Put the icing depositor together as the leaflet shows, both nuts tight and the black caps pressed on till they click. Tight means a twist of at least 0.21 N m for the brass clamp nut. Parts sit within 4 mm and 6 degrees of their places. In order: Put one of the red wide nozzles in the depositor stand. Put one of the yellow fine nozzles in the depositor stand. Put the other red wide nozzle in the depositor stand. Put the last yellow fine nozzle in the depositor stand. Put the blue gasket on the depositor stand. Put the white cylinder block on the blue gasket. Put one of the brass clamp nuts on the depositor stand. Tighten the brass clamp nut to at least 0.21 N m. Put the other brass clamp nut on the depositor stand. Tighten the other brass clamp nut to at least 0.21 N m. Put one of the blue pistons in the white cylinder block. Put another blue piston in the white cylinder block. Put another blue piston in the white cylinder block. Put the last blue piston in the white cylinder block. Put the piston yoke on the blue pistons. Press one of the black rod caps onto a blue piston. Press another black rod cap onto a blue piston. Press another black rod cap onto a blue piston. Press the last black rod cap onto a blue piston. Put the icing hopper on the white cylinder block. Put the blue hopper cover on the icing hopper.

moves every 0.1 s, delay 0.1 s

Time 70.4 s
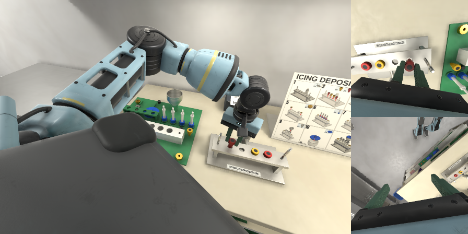C542 R608530219499600501433499575110e591491145 L553609330500600501420500560025e480532348 E548543

L500515500
L500515500
L500509500
L500503500
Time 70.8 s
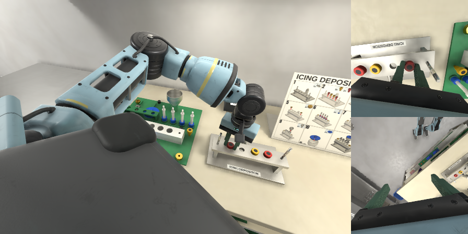C542 R608530219499600501433499575110e591491145 L553615330500600500420500560025e481535349 E548543

hold
hold
L500501500500500500515
L500501500500500500513
hold
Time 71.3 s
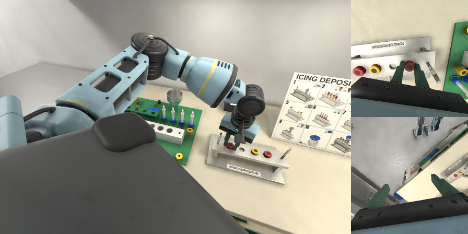C542 R608530219499600501433499575110e591491145 L553615330500600501420500560033e481536349 E548543

hold
hold
hold
L500488500e499491499
L500476500e497485499
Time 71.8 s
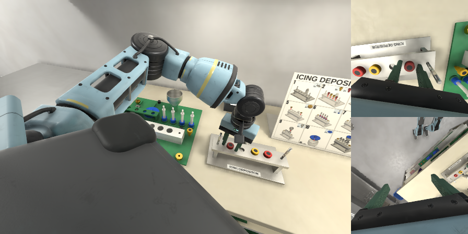C542 R608530219499600501433499575110e591491145 L553615330500600500420499560038e481536349 E548543

L500464499e493481499
L497459501500501500504e491481499
L486461511500506500500
L473472520500510501500
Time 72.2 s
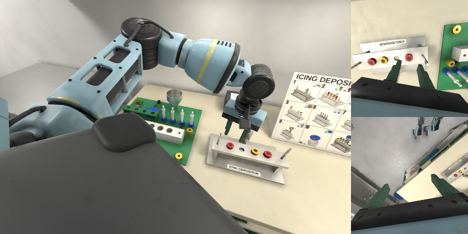C542 R608530219499600501433499575110e590491145 L550596332500600501422499563042e475526349 E548543

L465487526500512500500
L461500529500514500500
L460509530500515501500e459507506
L461514529500514501500
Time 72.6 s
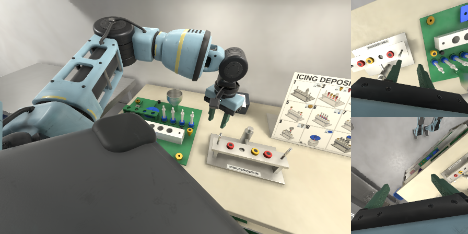C542 R608530219499600501433499575110e591491145 L536594343500600501435500576042e462528351 E548543

L463520527500513501500
L466527525500512501500
L474531520500510500500
L482534514500507500500
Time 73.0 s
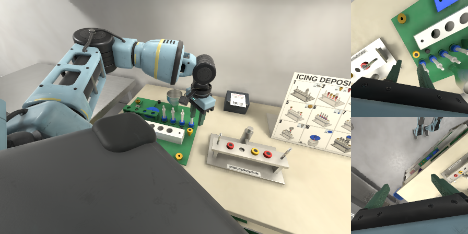C542 R608530219499600501433499575110e591491145 L520604354500600500451500587042e445534353 E548543

L490529508
L497521503500501500500e501504501
L500511500
hold
